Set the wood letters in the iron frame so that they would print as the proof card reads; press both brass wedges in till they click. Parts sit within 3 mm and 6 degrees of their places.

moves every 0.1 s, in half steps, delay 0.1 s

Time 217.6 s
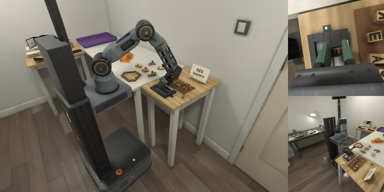C537 R524671514461575554582501558028e498563481

R496508502
hold
hold
R498506502500500500510
R498506502500500500507
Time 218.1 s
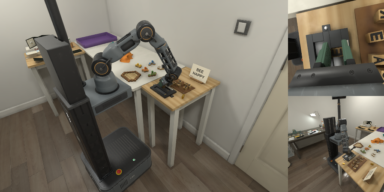C537 R524671514461575554582500558028e498563481

hold
hold
hold
hold
R500486502
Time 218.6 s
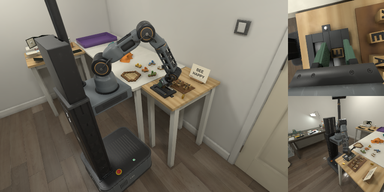C537 R524672515461575554582501558035e498564481

R502462502
R518450520500498500500
R542456550498496500500
R558478570498494500500
